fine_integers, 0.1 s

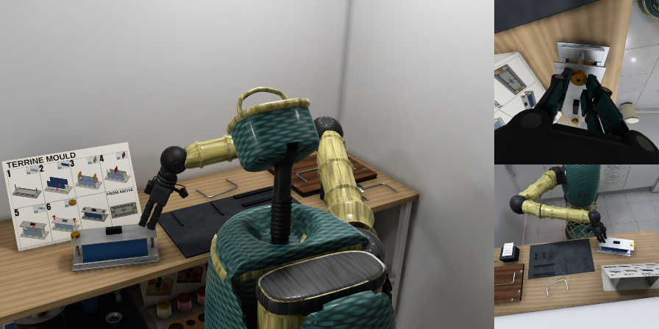R 672 140 126, 16 36 -92, -91 41 0, 27. Base. Camera -885 509 1073, 82 -38 -43, -41 -91 1
67207,14015,12617,-15071,23436,3113,2681,0,0,0

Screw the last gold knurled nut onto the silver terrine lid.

67227,13987,12099,-15073,23438,3115,74,-7,0,-1
